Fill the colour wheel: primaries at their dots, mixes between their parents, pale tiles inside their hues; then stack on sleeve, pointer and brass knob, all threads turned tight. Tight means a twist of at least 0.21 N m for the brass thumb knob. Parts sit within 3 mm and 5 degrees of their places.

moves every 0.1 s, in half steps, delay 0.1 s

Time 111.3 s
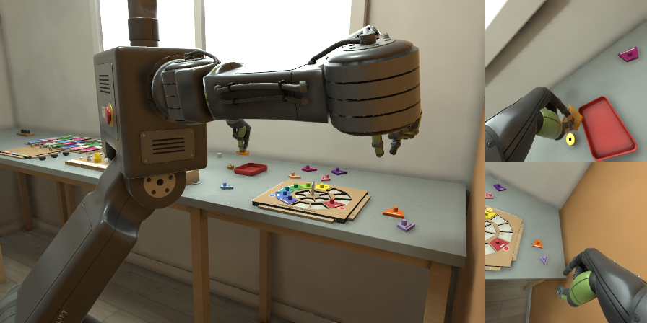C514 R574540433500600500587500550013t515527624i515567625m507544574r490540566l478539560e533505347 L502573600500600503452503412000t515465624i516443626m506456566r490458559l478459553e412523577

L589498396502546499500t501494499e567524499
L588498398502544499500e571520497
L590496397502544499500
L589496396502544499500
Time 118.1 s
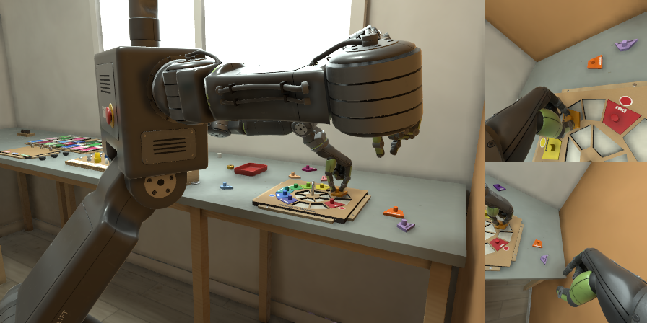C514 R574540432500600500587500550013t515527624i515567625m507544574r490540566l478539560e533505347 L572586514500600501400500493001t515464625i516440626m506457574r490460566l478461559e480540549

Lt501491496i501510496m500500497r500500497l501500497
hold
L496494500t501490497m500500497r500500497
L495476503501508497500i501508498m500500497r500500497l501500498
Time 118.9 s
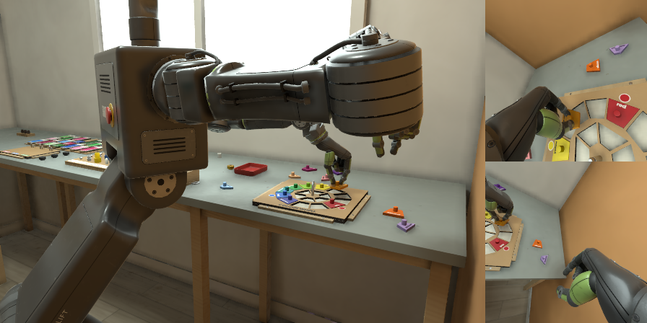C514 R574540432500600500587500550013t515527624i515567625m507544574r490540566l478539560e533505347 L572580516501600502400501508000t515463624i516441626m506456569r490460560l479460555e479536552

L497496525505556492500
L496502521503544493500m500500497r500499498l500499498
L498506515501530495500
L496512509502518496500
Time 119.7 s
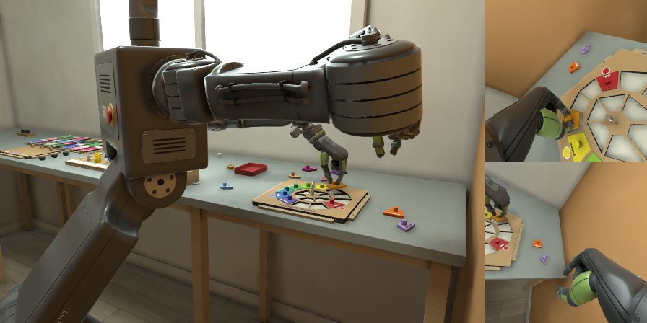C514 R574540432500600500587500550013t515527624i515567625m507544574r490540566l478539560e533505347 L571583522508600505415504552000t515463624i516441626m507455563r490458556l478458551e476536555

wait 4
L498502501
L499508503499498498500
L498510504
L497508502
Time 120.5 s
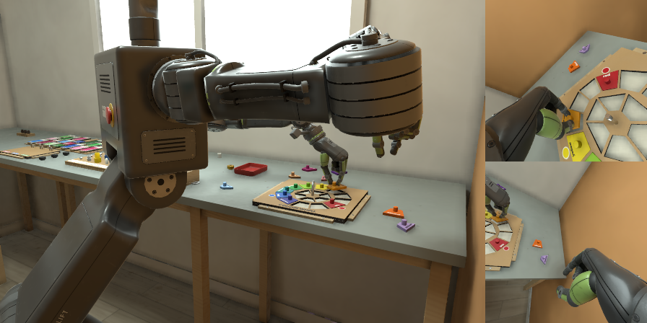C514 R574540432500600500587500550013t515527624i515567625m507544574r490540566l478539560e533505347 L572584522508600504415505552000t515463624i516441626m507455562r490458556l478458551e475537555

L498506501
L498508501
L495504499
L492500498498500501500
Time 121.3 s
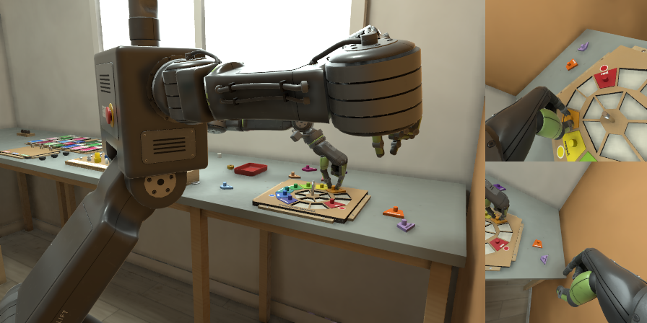C514 R574540432500600500587500550013t515527624i515567625m507544574r490540566l478539560e533505347 L571587523504600501414503551000t515463624i516441626m507455562r490458556l478458551e476538554

hold
hold
Lt501492498i502510497r499499499
hold
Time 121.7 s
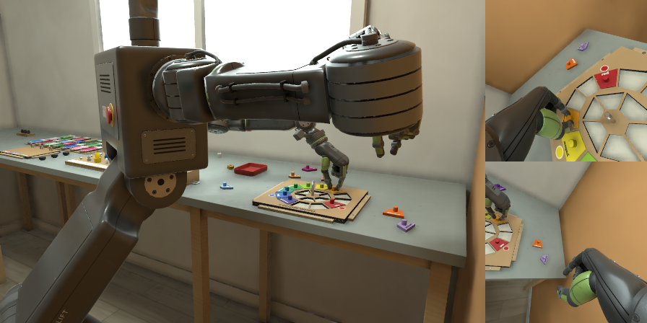C514 R574540432500600500587500550013t515527624i515567625m507544574r490540566l478539560e533505347 L571588523501600500414501551000t515463624i516441626m507455562r490458556l478458551e478537553

hold
L497500499500498500500t500495499i500504499
Lt500499500i499500500
Lt500502500i499497500
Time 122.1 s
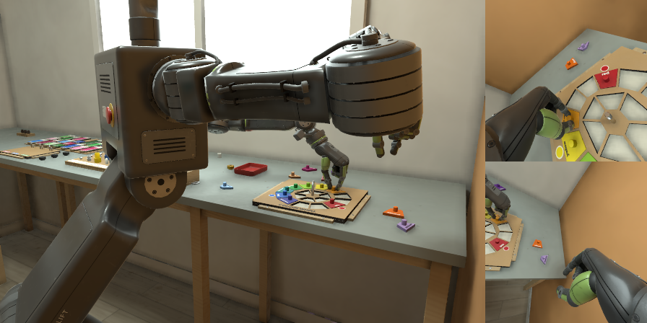C514 R574540432500600500587500550013t515527624i515567625m507544574r490540566l478539560e533505347 L571588523501600500414501551001t515464625i516442626m507455562r490457556l478458551e478537553

L497494502t501504500i500496500
L497474502t501506499i500495499m500500502r501502502l500501501
L496450505m500501507r500501504l501503503
L481442518500492500500t500503500i500499500m500501505r500503505l500501504e484472528
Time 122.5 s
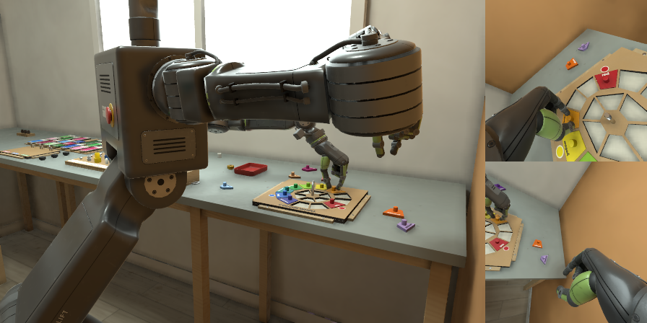C514 R574540432500600500587500550013t515527624i515567625m507544574r490540566l478539560e533505347 L571586523501600500414501551007t515468625i516437626m507455563r490458556l478459551e478537553

L462450534500480500500t500503500i500498500m500501507r500501506l501501503e464474545
L437470559498464501500m499500505l500499504
L418488577498452501500m499500505r500499503l501501504
L406498589498444501500r500500502l501501504
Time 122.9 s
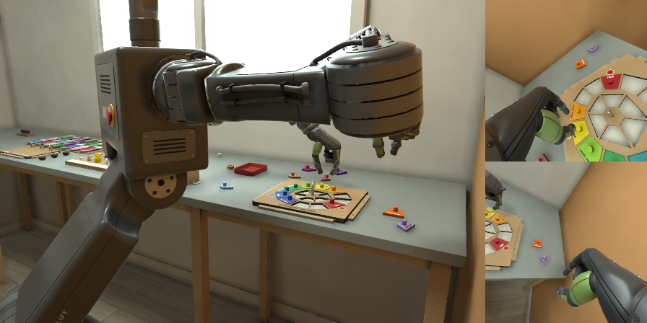C514 R574540432500600500587500550013t515527624i515567625m507544574r490540566l478539560e533505347 L564576530501600500407501537011t515472624i516434625m506457571r490460563l478460556e469532562

L404498592500442500500i499500500r500500502
L404498592500442500500r500500502l500500501
L403500591499442503500
L403500591499442503500e405482524
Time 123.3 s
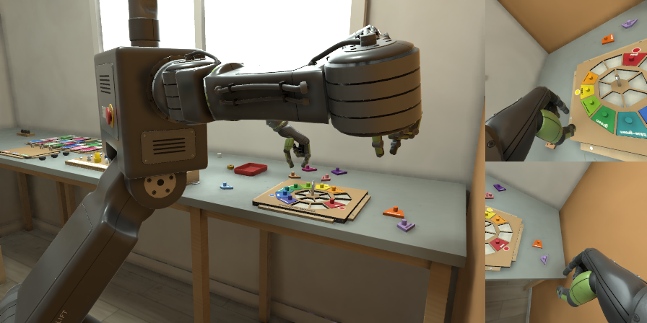C514 R574540433500600500587500550013t515527624i515567625m507544574r490540566l478539560e533505347 L544576550502600501400502495012t515472624i515433625m506457574r490460566l479461559e446532573

L404500592499442503500e411476518
L404500592498442501500
L405500591498442501500
L405498591501442502500
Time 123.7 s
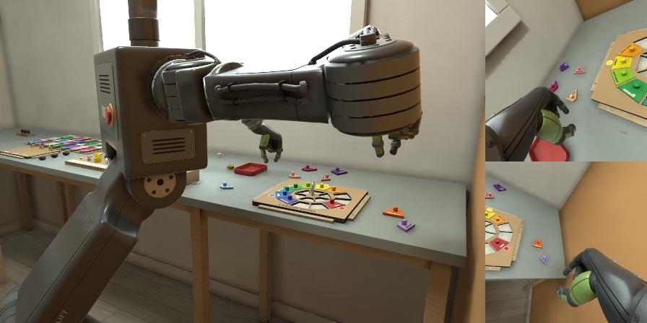C514 R574540433500600500587500550013t515527624i515567625m507544574r490540566l478539560e533505347 L523576570501600500411501453012t515472624i515433625m506457574r490460566l479461560e426528577

L404498592501442502500
L404498592500442500500
L402500593498442501500
L404500592499442503500
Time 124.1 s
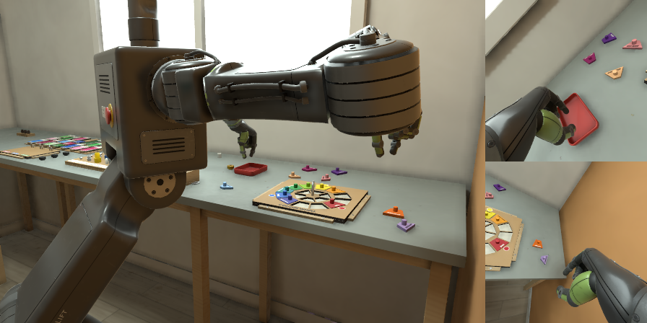C514 R574540433500600500587500550013t515527624i515567625m507544574r490540566l478539560e533505347 L502576590501600500440500420012t515472624i515433625m506457574r490460566l479461560e410522577

L404498590501442502500
L404498590501442502500
L405498591501442502500
L405498591500442500500
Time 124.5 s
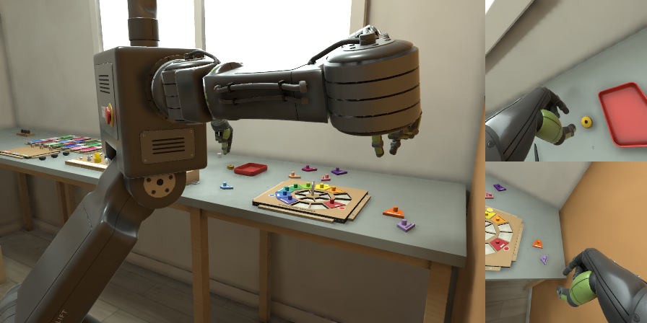C514 R574540433500600500587500550013t515527624i515567625m507544574r490540566l478539560e533505347 L481576610500600500480500402012t515472624i515433625m506457574r490460566l479461560e400517575

L404500592500442500500
L405500591501442502500
L405498591501442502500
L409498589500444500500
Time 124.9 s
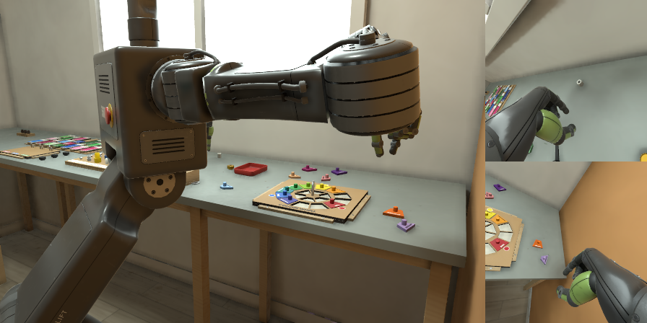C514 R574540433500600500587500550013t515527624i515567625m507544574r490540566l478539560e533505347 L460576630500600500523500403012t515472624i515433625m506457574r490460566l479461560e396515574

L414498582500448500500e517506506
L425498570501456502500e526508508
L442502558501464502500
L459518541501474502500
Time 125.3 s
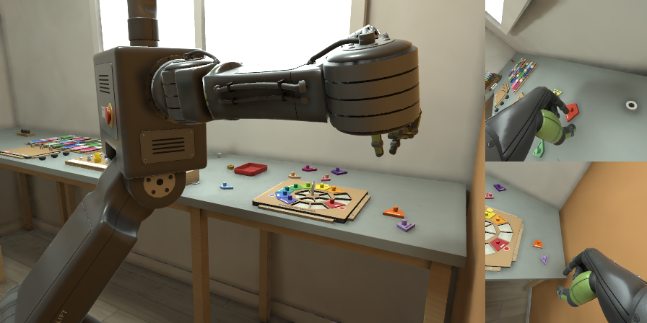C514 R574540433500600500587500550013t515527624i515567625m507544574r490540566l478539560e533505347 L441576648500600499558499419012t515472624i515433625m506457574r490460566l479461560e400516575

L475530524503482501500
L486526511
L495514503501498502500
hold
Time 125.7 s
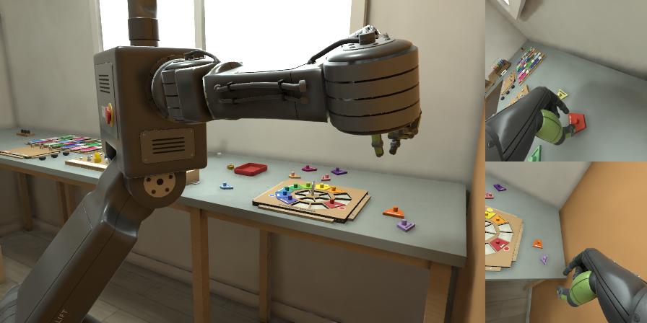C514 R574540433500600499587500550013t515527624i515567625m507544574r490540566l478539560e533505347 L435582655500600499569499428012t515472624i515433625m506457574r490460566l479461560e405520576

L501498497500500500500
hold
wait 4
L502496496
hold
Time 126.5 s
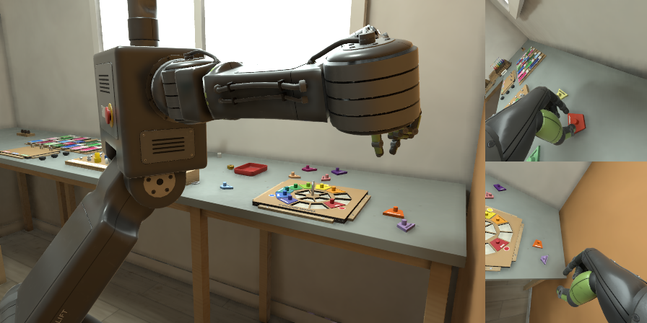C514 R574540433500600500587500550013t515527624i515567625m507544574r490540566l478539560e533505347 L434583655500600499570500428012t515472624i515433625m506457574r490460566l479461560e406520577

hold
hold
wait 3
L498508497502500499500
L498518497
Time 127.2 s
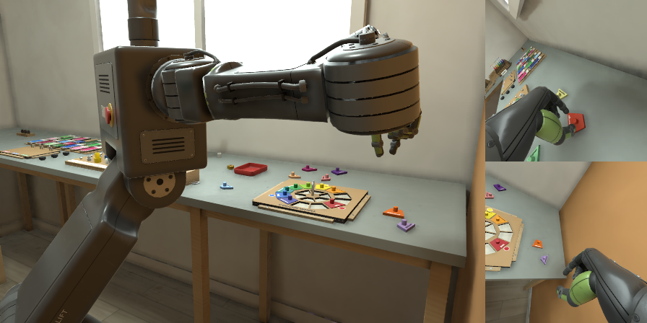C514 R574540433500600500587500550013t515527624i515567625m507544574r490540566l478539560e533505347 L435582655500600499570500428012t515472624i515433625m506457574r490460566l479461560e406520577

L496524498
L498524497t500496500i500504500
L499516498
L499508498t500496500i501505500
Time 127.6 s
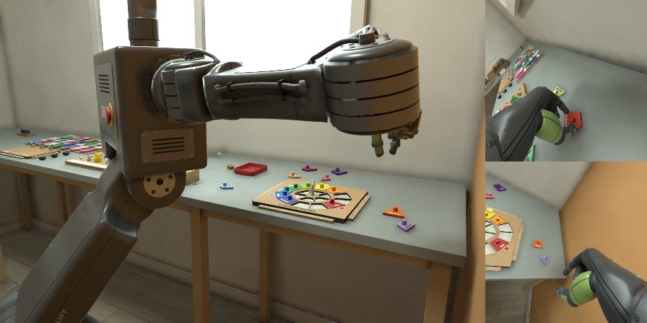C514 R574540433500600500587500550013t515527624i515567625m507544574r490540566l478539560e533505347 L434588654500600500570500428011t515471624i515434625m506457574r490460566l479461560e406522576

L499502498t500497500i501505500
Lt499497500i500505500
Lt500497500i500505500
Lt500497500i500505500
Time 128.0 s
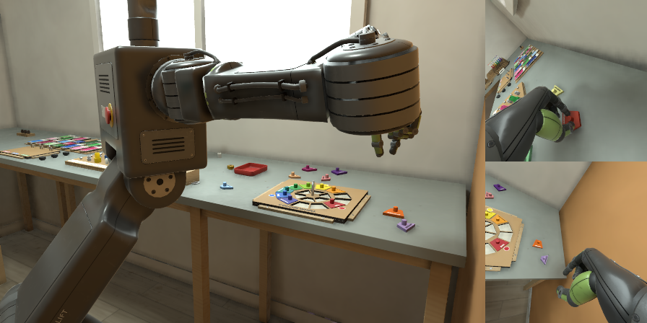C514 R574540433500600500587500550013t515527624i515567625m507544574r490540566l478539560e533505347 L434589655500600500570500428003t515467624i516440625m506456574r490460566l479461560e407522576

Lt501500500i500502500
Lt501496499i501505498m500500499r500500499l500500499
L501496497t501492497i502508496m500500497r500500497l501500497
L508490493502506499500i501507497
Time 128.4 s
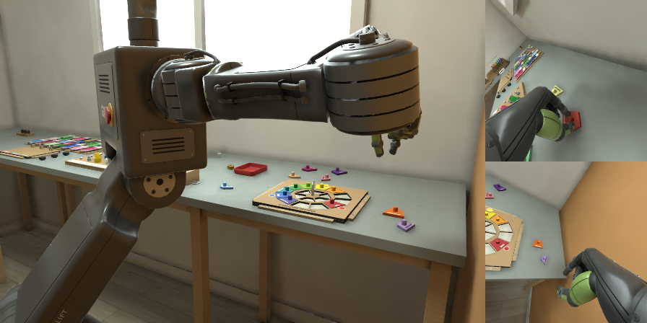C514 R574540433500600500587500550013t515527624i515567625m507544574r490540566l478539560e533505347 L434589655500600500570500428002t515466624i516443626m506456574r490460566l478461559e407522576

L519482489502514499500t500491498i501507498m500500497r500500497l501499497
L543474479500530500500m500500497r500500497
L571468467500548500500i501508498m500500497r500500497l500500498
L595466457500562500500m500500497r500500497l500500498
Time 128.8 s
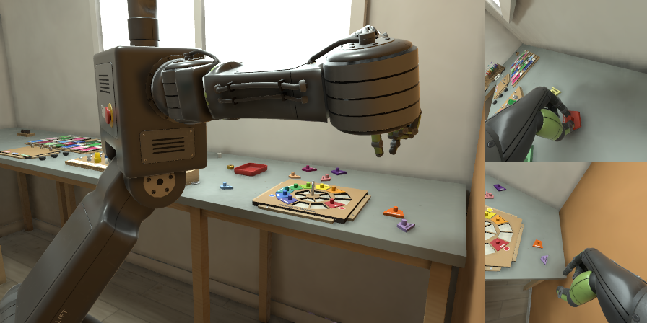C514 R574540433500600499587500550013t515527624i515567625m507544574r490540566l478539560e533505347 L439586652500600500561500421001t515465624i516443625m506456570r490460562l479460556e404520576

L607466450500572500500
L614466448500576500500m500500497r500499497l500499498
L614468448500576500500
L615472447499576498500m500500497l500499498
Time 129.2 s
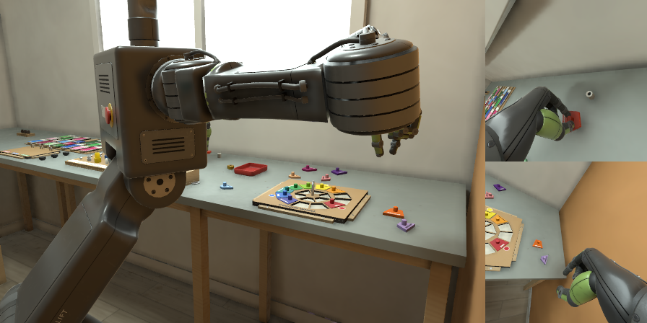C514 R574540433500600500587500550013t515527624i515567625m507544574r490540566l478539560e533505347 L461580643500600500514500401001t515465624i516443626m506456567r490460559l479460553e402518576

L614478448501576497500m500500497r500499498
L612484449502576499500e533504508
L612492449500576500500e542510508
L608494452500574500500m500499499r499498499l500499499
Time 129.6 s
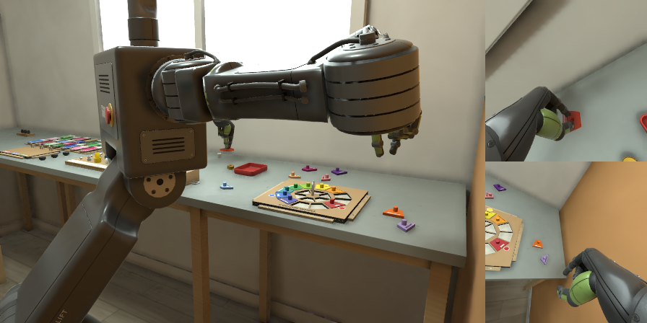C514 R574540433500600499587500550013t515527624i515567625m507544574r490540566l478539560e533505347 L487575632500600500458500409001t515465624i516443626m506456563r490458556l478459551e407519577

L606498451499572498500
L593498456501564497500
L579496464502556499500
L558496472502542499500
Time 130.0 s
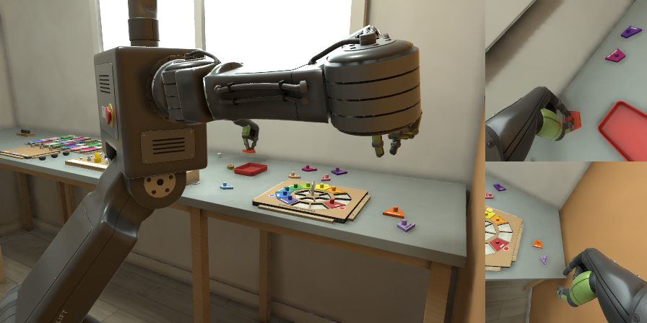C514 R574540433500600499587500550013t515527624i515567625m507544574r490540566l478539560e533505347 L510575622500600500418500443001t515465624i516443626m506455562r490457555l478458550e420524578

L540496481502528499500
L522498489500516500500
L509498495500508500500
L501498497
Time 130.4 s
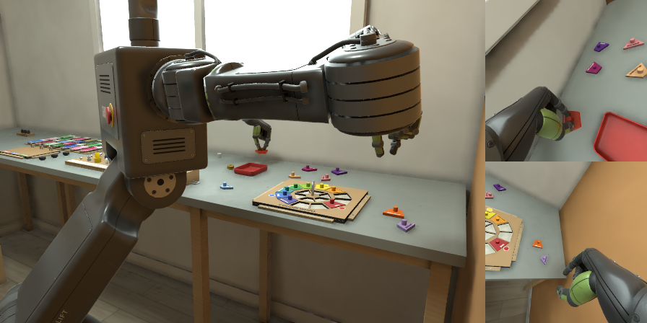C514 R574540433500600500587500550013t515527624i515567625m507544574r490540566l478539560e533505347 L520575618500600500407500463001t515465624i516443626m506455562r490457555l478458550e428526578

hold
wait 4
L497498499
hold
hold
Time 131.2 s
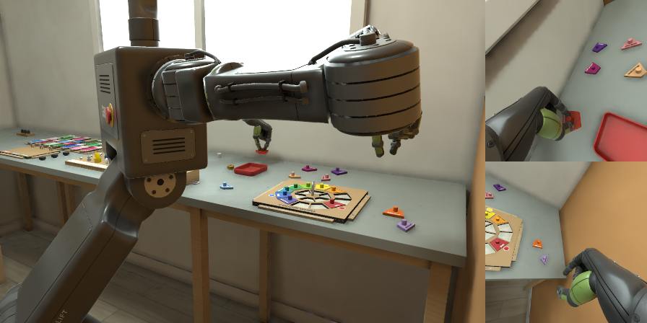C514 R574540433500600500587500550013t515527624i515567625m507544574r490540566l478539560e533505347 L520575618500600500407500464001t515465624i516443626m506455562r490457555l478458550e429526578

hold
B500500497
B500500487
B500500472
B500500458
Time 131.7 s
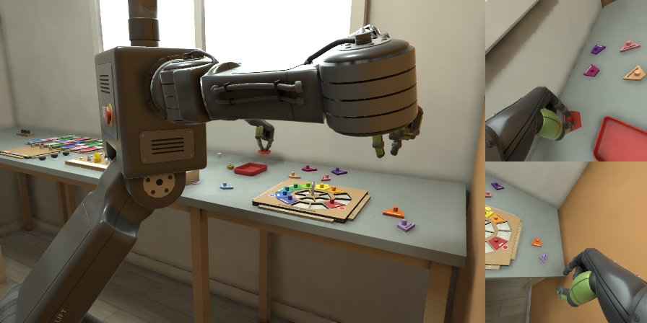C514 R573540430500600499588500547013t515527624i515567625m507544574r490540566l478539560e532505346 L524575616500600500406500467001t515465624i516443626m506455562r490457555l478458550e430526578

B500500447
B500499438
B500499431
B500499428
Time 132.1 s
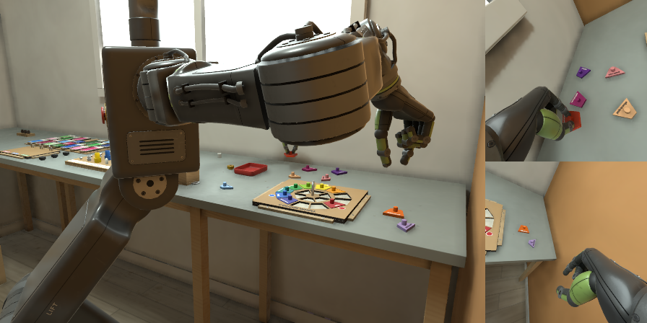C514 R568540408500600499595500532013t515527624i515567625m507544574r490540566l478539560e515505333 L551575600500600500401500483001t515465624i516443626m506455562r490457555l478458550e451526578

B500500427
B500500430
B500500435
B500499445
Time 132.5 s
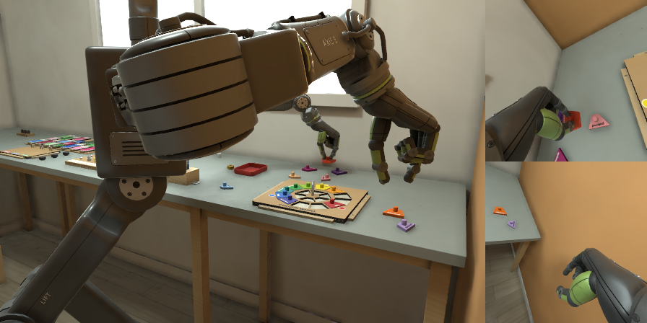C514 R557540382500600500599500511013t515527624i515567625m507544574r490540566l478539560e489505320 L582575573500600500400500505001t515465624i516443626m506455562r490457555l478458550e479526574

B500500456
B500500469
B500500483
hold
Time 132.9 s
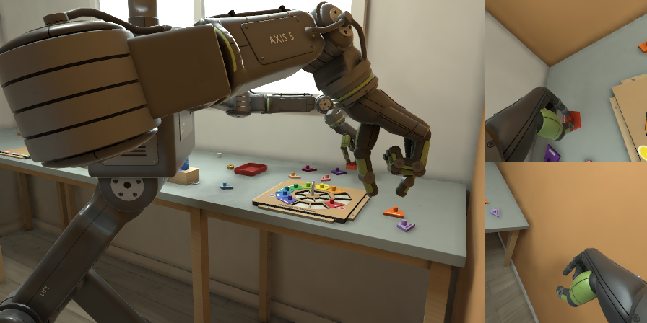C514 R548540368500600500600500499013t515527624i515567625m507544574r490540566l478539560e471505315 L596575555500600500401500517001t515465624i516443626m506455562r490457555l478458550e496526567

hold
hold
hold
hold
L494498490500508500500t502492497
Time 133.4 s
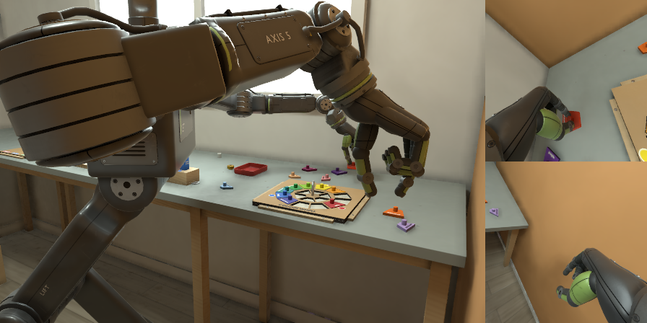C514 R548540368500600500600500499013t515527624i515567625m507544574r490540566l478539560e470505315 L596575555500600500401500517001t515465624i516443626m506455562r490457555l478458550e497526567

L486498476502520499500
L478496455502538499500
L468496435502556499500
L463496422502566496500
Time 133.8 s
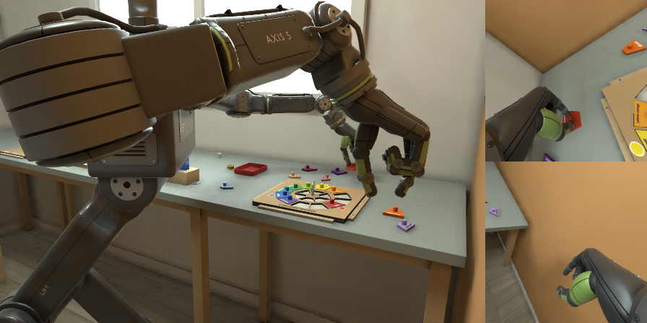C514 R548540368500600499600500499013t515527624i515567625m507544574r490540566l478539560e470505315 L593575550501600501405500532001t516465624i516443626m506455562r490457555l478458550e496526567

L459498415502572496500
L459498415501574497500
L459498415501574497500
L457498416501574497500
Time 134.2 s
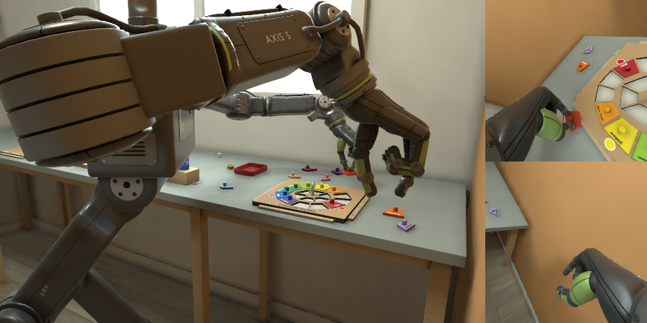C514 R548540368500600500600500499013t515527624i515567625m507544574r490540566l478539560e470505315 L585575532504600502434501575001t516465624i516443626m506455562r490457555l478458550e497529566

L457498416500574496500e526510477
L459498420500570496500e533506473
L463498427499566498500e535504470
L469504437499556498500e533510469
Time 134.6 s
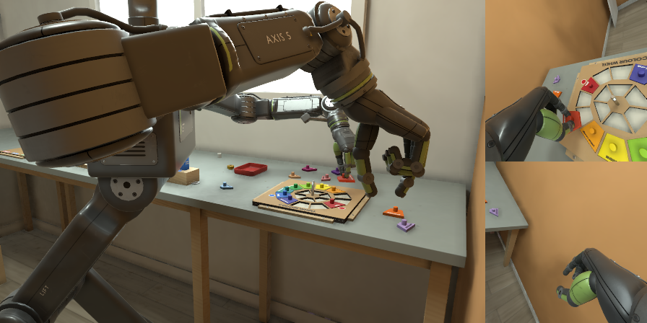C514 R548540368500600500600500499013t515527624i515567625m507544574r490540566l478539560e470505315 L577575514507600499482502598001t516465624i516443626m506455562r490457555l478458550e502531562

L475514450499544498500
L481528465499532498500
L488536479499520498500
L492528491500510500500
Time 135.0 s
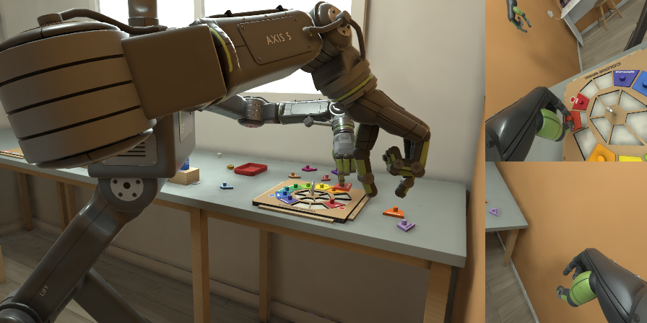C514 R548540368500600500600500499013t515527624i515567625m507544574r490540566l478539560e470505315 L572579502508600496517502598001t516465624i516443626m506455562r490457555l478458550e507534556

L496514498t500492498
L498504501
hold
hold
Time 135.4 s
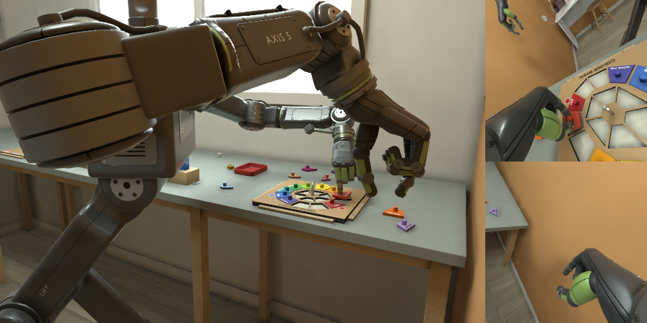C514 R548540368500600500600500499013t515527624i515567625m507544574r490540566l478539560e470505315 L571583501507600496522502598001t515465624i516443626m506455562r490457555l478458550e508536554

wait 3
L500504500497498499500
L502508499495498499500
L502508499
L502506499496500498500
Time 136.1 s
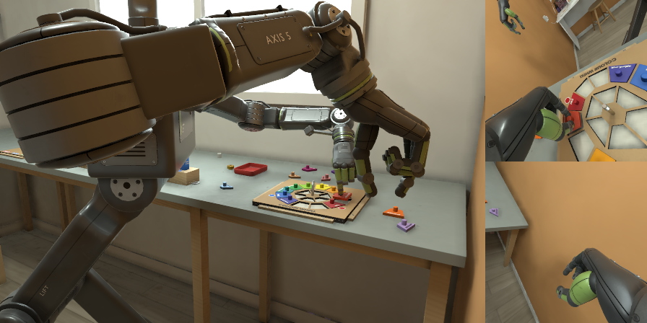C514 R548540368500600500600500499013t515527624i515567625m507544574r490540566l478539560e470505315 L571584501508600494521504598001t515465624i516443626m506455562r490457555l478458550e508536554

L500508500
L498508501
L495504503
L493500504501500502500
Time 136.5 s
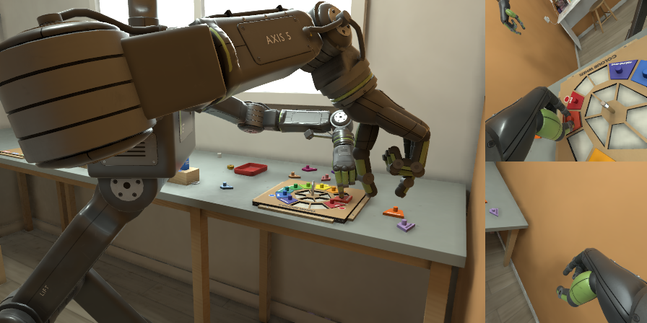C514 R548540368500600500600500499013t515527624i515567625m507544574r490540566l478539560e470505315 L572586501509599493521505598001t515465624i516443626m506455562r490457555l478458550e507538554

L497500502504500507500
L502502499506500510500
L503506498506500510500
L502504499504500507500
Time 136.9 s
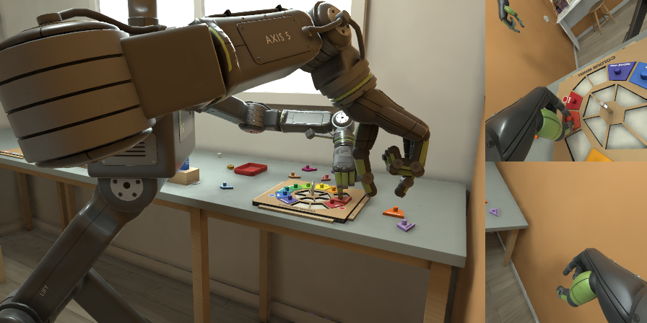C514 R548540368500600500600500499013t515527624i515567625m507544574r490540566l478539560e470505315 L571587501504600495521504598001t515465624i516443626m506455562r490457555l478458550e509537553

hold
hold
hold
L498500501
hold
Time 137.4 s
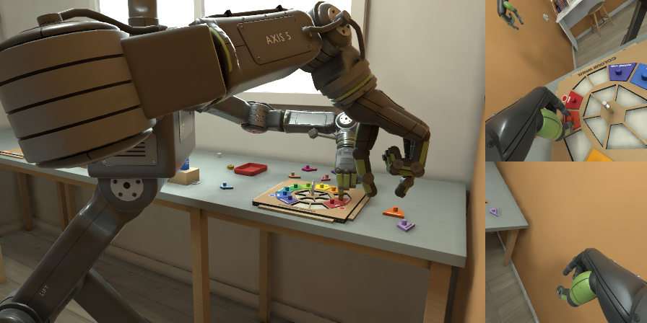C514 R548540368500600500600500499013t515527624i515567625m507544574r490540566l478539560e470505315 L572588501501600497520503598001t515465624i516443626m506455562r490457555l478458550e510537551

L498502501
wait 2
L498488501500500496500
L498476501497500490500
L497478502494500490500
L497490502495500491500
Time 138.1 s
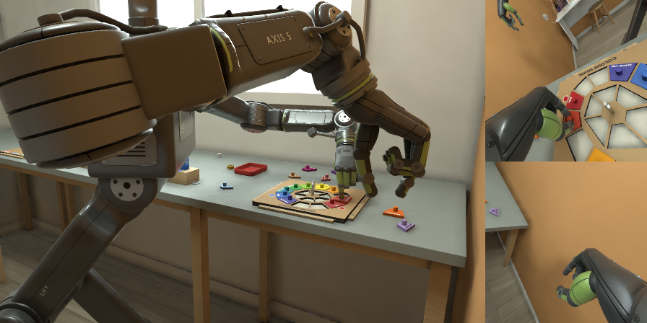C514 R548540368500600500600500499013t515527624i515567625m507544574r490540566l478539560e470505315 L572585501505600496520503598001t515465624i516443626m506455562r490457555l478458550e509537552

hold
hold
hold
hold
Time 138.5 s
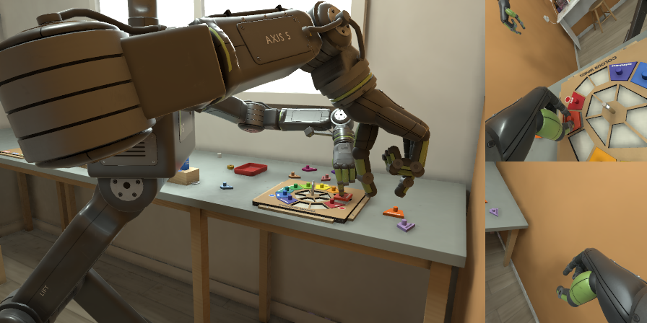C514 R548540368500600500600500499013t515527624i515567625m507544574r490540566l478539560e470505315 L572584501508599494521504598001t515465624i516443626m506455562r490457555l478458550e508537554

hold
L497496499
L497494499
hold
hold
